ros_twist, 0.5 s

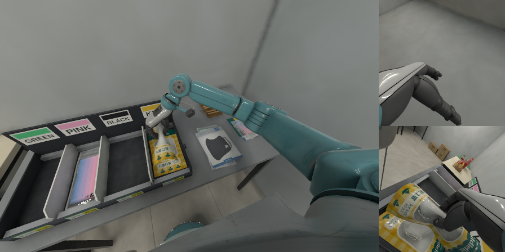R 472 -25 145, 0 -1 -100, 0 100 -1, 12, tips 15 33 125, 21 62 125, 4 59 125. L 207 299 752, 83 -50 24, -45 -86 -24, 96, tips 15 12 123, 21 -106 124, 4 -106 125. Base. Head -20 48. Camera 131 -26 554, 63 -23 -74, -34 -94 0

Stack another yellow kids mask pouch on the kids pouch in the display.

right_twist: {linear: {x: 0.000, y: 0.003, z: -0.129}, angular: {x: 0.01, y: 0.00, z: 0.01}}
right_gripper: {position: 0.008}
right_thumb: {thumb_x: 0.000, thumb_y: 0.000, thumb_z: 0.000}
right_index: {index_x: 0.000, index_y: 0.000, index_z: 0.000}
right_middle: {middle_x: 0.000, middle_y: 0.000, middle_z: 0.000}
left_twist: {linear: {x: 0.000, y: 0.000, z: 0.000}, angular: {x: 0.00, y: 0.00, z: 0.00}}
left_gripper: {position: 0.096}
left_thumb: {thumb_x: 0.000, thumb_y: 0.000, thumb_z: 0.000}
left_index: {index_x: 0.000, index_y: 0.000, index_z: 0.000}
left_middle: {middle_x: 0.000, middle_y: 0.000, middle_z: 0.000}
cmd_vel: {linear: {x: 0.000, y: 0.000}, angular: {z: 0.000}}
head: {pan: 0.00, tilt: 0.00}
